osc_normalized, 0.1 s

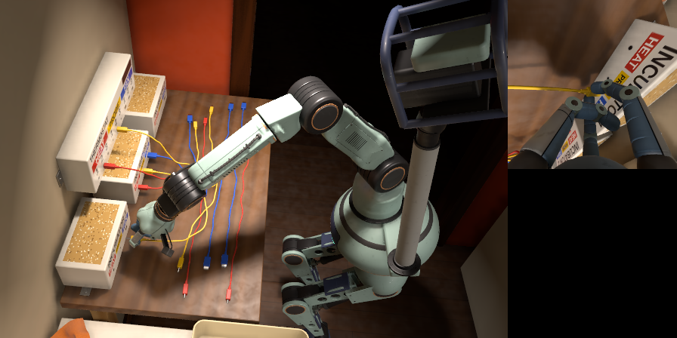R 598 251 58, 50 -2 -86, 86 -3 51, 17, tips 0 28 101, 11 0 142, -11 1 142. Base. Camera 346 938 1129, -2 -67 -74, -100 -5 7

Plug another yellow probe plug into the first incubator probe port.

[0.015, 0.043, -0.045, -0.003, -0.004, -0.001, 0.72, 0.000, 0.000, 0.000, 0.000, 0.000, 0.000, 0.000, 0.000, 0.000, 0.000, 0.000, 0.000]
